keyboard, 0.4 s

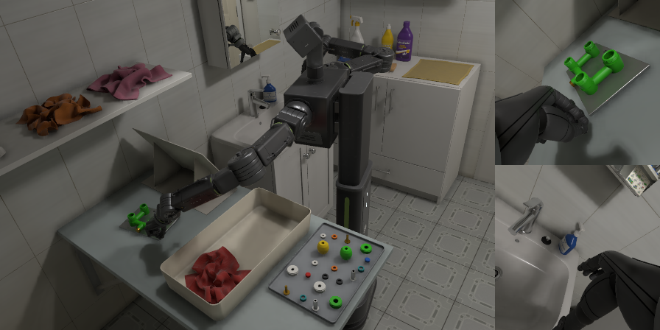R 233 831 2047, 0 100 0, -61 0 79, 81, tips 13 -10 103, 18 89 104, 3 90 105, -11 90 102, -24 88 86. L -428 991 1081, 0 100 0, 89 0 -46, 0, tips 14 -38 104, 20 -47 106, 5 -41 105, -9 -33 56, -18 -33 50. Base. Camera 1038, -6 55 83, 99 11 0

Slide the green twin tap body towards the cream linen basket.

L> a1 r14 w5 k1 z19 thumb 0 17 1 index 1 -16 1 middle 1 -15 0
